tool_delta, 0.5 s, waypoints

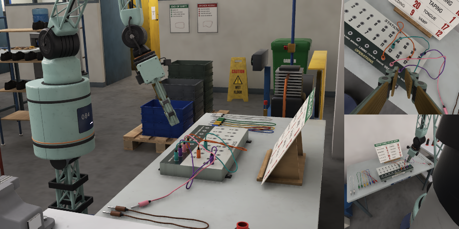R -14 436 1538, 38 92 -11, 13 -17 -98, 21. Base. Camera 633, -1 26 96, 100 4 0

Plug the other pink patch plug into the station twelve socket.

R415682514496434474500 B500500500
